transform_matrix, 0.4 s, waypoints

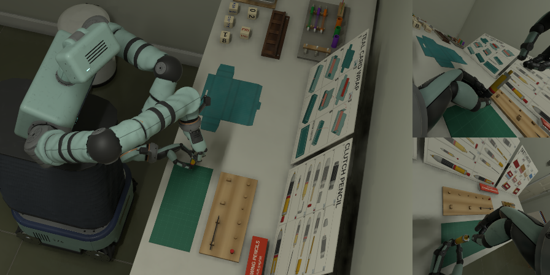R 562 -103 153, -16 10 -98, 63 -76 -18, 7, tips 13 30 104, 17 49 105, 4 49 105. L 541 -88 48, 89 -42 -17, -43 -90 0, 10, tips 12 -28 104, 17 -50 105, 3 -51 104. Base. Camera 791 -1051 1777, -11 52 -84, 97 24 2
right matrix: 0.761 0.630 -0.157 0.562 0.647 -0.755 0.104 -0.103 -0.053 -0.181 -0.982 0.153; gripper: 0.007; thumb: 0.013 0.030 0.104; index: 0.017 0.049 0.105; middle: 0.004 0.049 0.105
left matrix: 0.159 -0.430 0.889 0.541 -0.072 -0.903 -0.424 -0.088 0.985 0.003 -0.175 0.048; gripper: 0.010; thumb: 0.012 -0.028 0.104; index: 0.017 -0.050 0.105; middle: 0.003 -0.051 0.104
base: 0.000 0.000 0.000

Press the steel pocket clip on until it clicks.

right matrix: 0.765 0.625 -0.154 0.560 0.642 -0.760 0.106 -0.102 -0.051 -0.180 -0.982 0.139; gripper: 0.004; thumb: 0.013 0.032 0.104; index: 0.017 0.047 0.104; middle: 0.004 0.048 0.105
left matrix: 0.160 -0.432 0.887 0.542 -0.074 -0.902 -0.426 -0.088 0.984 0.003 -0.176 0.045; gripper: 0.000; thumb: 0.015 -0.050 0.095; index: 0.017 -0.035 0.099; middle: 0.004 -0.043 0.101
